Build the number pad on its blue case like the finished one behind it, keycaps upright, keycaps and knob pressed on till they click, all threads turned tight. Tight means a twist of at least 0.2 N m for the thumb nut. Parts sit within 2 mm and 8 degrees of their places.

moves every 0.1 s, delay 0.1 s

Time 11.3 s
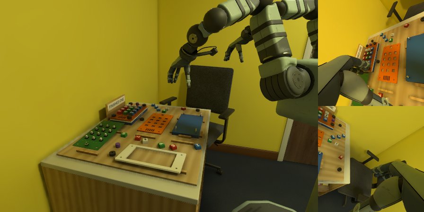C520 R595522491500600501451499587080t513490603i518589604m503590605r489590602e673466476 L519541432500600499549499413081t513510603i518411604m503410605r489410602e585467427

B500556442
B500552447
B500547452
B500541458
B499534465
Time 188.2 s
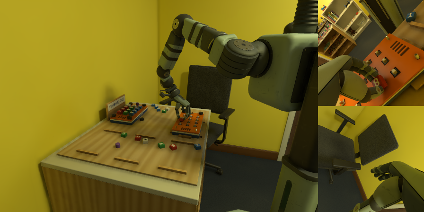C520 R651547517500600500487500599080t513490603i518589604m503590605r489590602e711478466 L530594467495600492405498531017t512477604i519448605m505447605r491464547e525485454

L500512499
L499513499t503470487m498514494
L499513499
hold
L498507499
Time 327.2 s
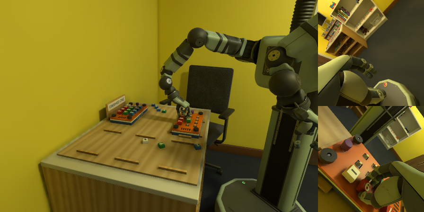C520 R530594476498600500595502469018t513524604i520554604m504554603r492536546e544496477 L607571364500600500400500504035t512485604i520437605m506437605r491466556e619473361

R501504501
R501499501
R501499501
hold
hold
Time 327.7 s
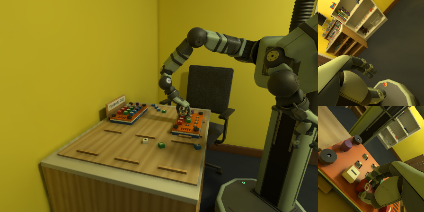C520 R530593477499600500595501469018t512524604i520555605m504555604r492536546e544496477 L606571364501600500400501504035t512485604i520437605m506437605r491466556e619473361

hold
Rt503523491i499490497m500490496
Rt501508498i500496499m500496499
R502500500t500499500i500501500m500501500
hold
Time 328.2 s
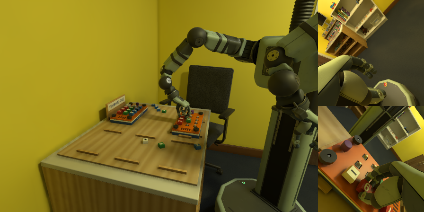C520 R530593477499600500595501469019t512523604i520555605m504555604r492536546e544496477 L606571364501600500400501504035t512485604i520437605m506437605r491466556e619473361

R501499501i500501500m500501500
R501498501t500500499i500501500m500501500
R501496500t500498500i500503500m500503500
R501494500t500494500i500506500m500506500r500499503
R501491500r500498505
R502489500t501497500m501503501r500498506
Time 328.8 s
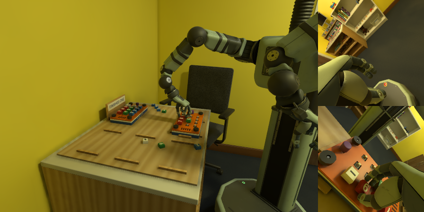C520 R530592477498600500595502469027t512519604i520559605m504559604r492536547e544495477 L606571364501600500400501504035t512485604i520437605m506437605r491466556e619473361

R502486500i500500501m501500501r500499505
R500483502500502500500r500500504
R492489514500512500500i500499500
R485498526500524500500
R481503534500535500500
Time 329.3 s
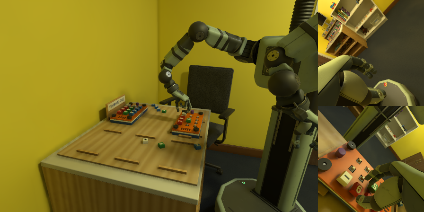C520 R529585479498600500592502462033t513516604i520562606m505562605r492534555e545489481 L606571363501600500400501504035t512485604i520437605m506437605r491466556e619473361

R479503536500543500500
R480503535500546500500
R482502532500547501500
R484502529501547501500
R485502527501546500500
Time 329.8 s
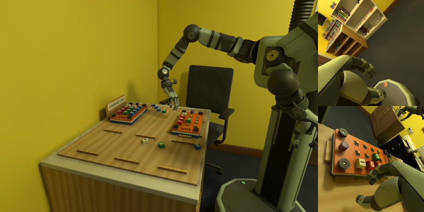C520 R518588497499600500538501407032t513516604i520561605m505562605r492534555e544489509 L606571364501600500400501504035t512485604i520437605m506437605r491466556e619473361

R484502527500546500500
R484501528500547501500
R485501528500547501500
R485502528500546501500
R484502529501546501500
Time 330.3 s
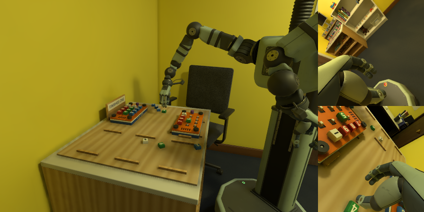C520 R509589512500600500452500412032t513516604i520561605m505562605r492534555e550485523 L606571364501600500400501504035t512485604i520437605m506437605r491466556e619473361

R483502530501547500500
R482502532500547501500
R480502533500545501500
R481502533500538501500
R482502530500530501500
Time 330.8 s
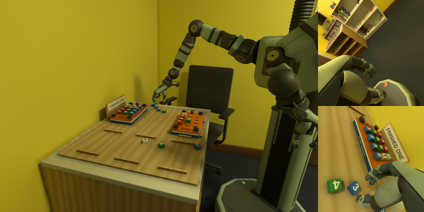C520 R498591529500600500402500480032t513516604i520561605m505562605r492534555e552483526 L606571364501600500400501504035t512485604i520437605m506437605r491466556e619473361

R490501518500517501500
R497499506501506500500
hold
hold
hold
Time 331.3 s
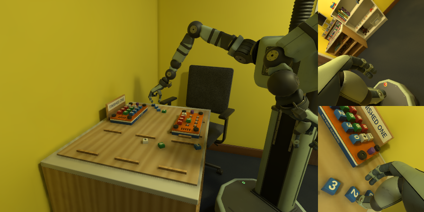C520 R493592538500600500400500509032t513516604i520561605m505562605r492534555e551484526 L606571364501600500400501504035t512485604i520437605m506437605r491466556e619473361

hold
R503507500
R505514501
R505516501499501500500
R503513500
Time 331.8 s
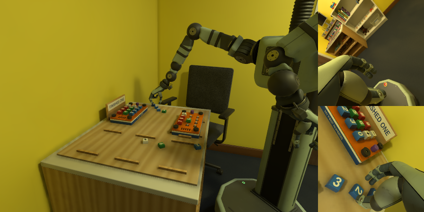C520 R494596538500600500400500509032t513516604i520561605m505562605r492534555e551487526 L606571364501600500400501504035t512485604i520437605m506437605r491466556e619473361

R502512500e498512505
R502510500
R501505500
hold
hold
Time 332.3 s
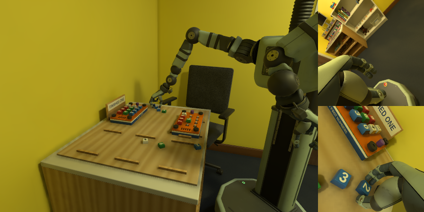C520 R494602538500600499400500510032t513516604i520561605m505562605r492534555e550492528 L606571364501600500400501504035t512485604i520437605m506437605r491466556e619473361

hold
Rt500503500i500497500m500496500
Rt500505500i500496500m500495500
Ri500496500m500495500
Rt500504500i500496500m500495500
Rt500504500i500496500m500495500
Rt500501500i500496500m500497500
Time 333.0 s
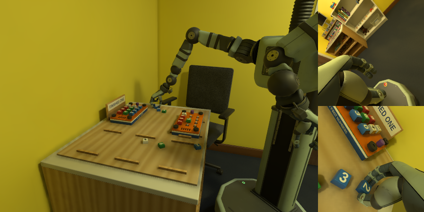C520 R494602538500600499400500510023t513521604i520557605m505556605r492534555e550492528 L606571364501600500400501504035t512485604i520437605m506437605r491466556e619473361

Ri500499500m500499499
Rt500508498i499498499m500496498
Rt501516495i499494498m499493497r500500498
R502497498500499501500t502521493i499491497m499490496
R505483493500497501500t502519494r500500497
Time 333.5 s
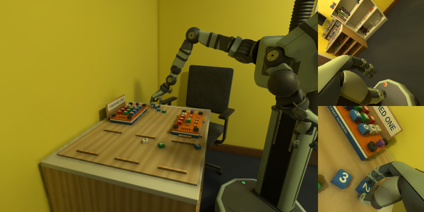C520 R494602538500600499400500510020t513522604i520555605m505554605r492534555e550492528 L606571364501600500400501504035t512485604i520437605m506437605r491466556e619473361

R510470486500495500500m500490496
R520471471500489500500r500500498
R530480456500482500500t501519494r500500498
R535487448501476499500
R536490447501473499500r500500498
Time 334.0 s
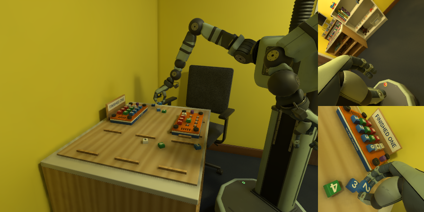C520 R502591526499600499400499493019t513523604i520554605m506554605r492534551e553480524 L606571364501600500400501504035t512485604i520437605m506437605r491466556e619473361

R536492446500470500500e503489492
R536492446499468500500r500501498
R536492446499467499500
R536492446500467499500
R536492446500468499500
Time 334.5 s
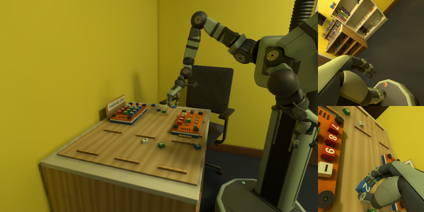C520 R521587497500600500420500440018t513523604i520554605m506554605r492535548e554473517 L606571364501600500400501504035t512485604i520437605m506437605r491466556e619473361

R536492446500470500500t502519494r500501499
R536493446499473500500
R535496450499477499500
R528508461500484499500
R518519475500491500500
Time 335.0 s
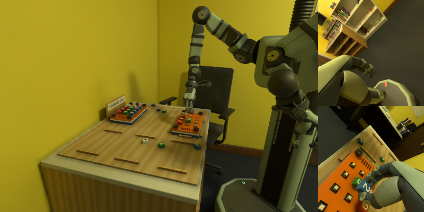C520 R540583468500600500461500408018t513523604i520554605m506554605r492536547e553469503 L606571364501600500400501504035t512485604i520437605m506437605r491466556e619473361

R508515488499496500500
R502505497
R501500501
hold
hold
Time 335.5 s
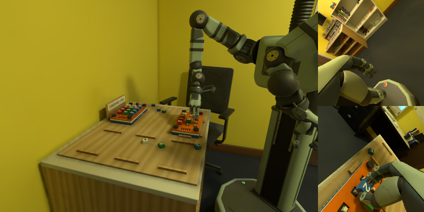C520 R545589461500600500469500405018t513523604i520554605m506554605r492536547e549475498 L606571364501600500400501504035t512485604i520437605m506437605r491466556e619473361

hold
R500500501
R500500501
hold
hold
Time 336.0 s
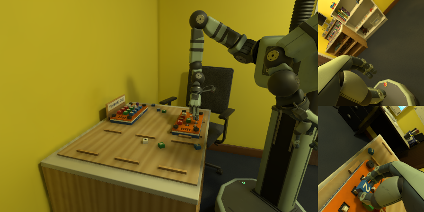C520 R545589462500600500469500405018t513523604i520554605m506554605r492536547e549475498 L606571364501600500400501504035t512485604i520437605m506437605r491466556e619473361

hold
R501501500502499500500
R502504501503498500500
R502505500503498501500
R502505500502499501500
R502505500
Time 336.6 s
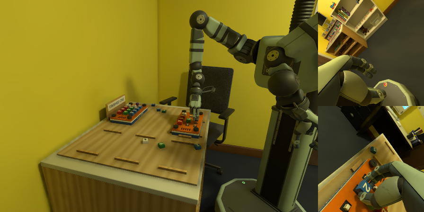C520 R545591462500600503471503404018t513523604i520554605m506554605r492536547e549476496 L606571364501600500400501504035t512485604i520437605m506437605r491466556e619473361

R502505501501500500500
R501505501
R501504500
hold
hold
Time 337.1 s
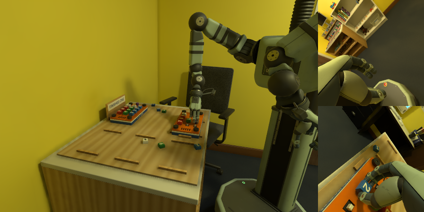C520 R545593462499600505471504404018t513523604i520554605m506554605r492536547e548478494 L606571364501600500400501504035t512485604i520437605m506437605r491466556e619473361

hold
hold
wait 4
R501505500t503522492i498490497m499489496
R501509501499501499500t503528488i498487495m499486494
R501510501t504529488
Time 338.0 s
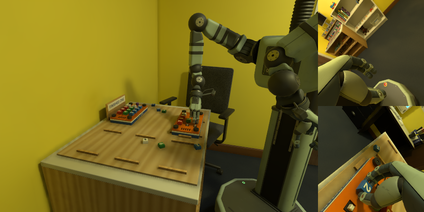C520 R545594462499600504471504404018t513523604i520554605m505553605r492536547e548479494 L606571364501600500400501504035t512485604i520437605m506437605r491466556e619473361

R502511501t504530488i498487496
R502511501t503530488
R502508502
R501502502
R501497502
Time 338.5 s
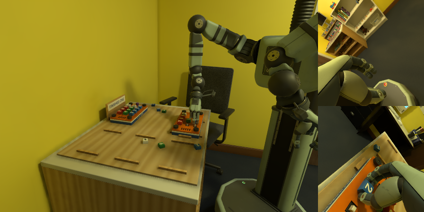C520 R545595461500600503470503405018t512522604i520552604m505552604r492536547e547481495 L606571364501600500400501504035t512485604i520437605m506437605r491466556e619473361

R502497502
Rm499486494
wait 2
R501499501t502523492i499490496m500489495
R501500500t501508498i500496499m500496499
R501500500500500500500t500499500i500501500m501500500
Rm500501500
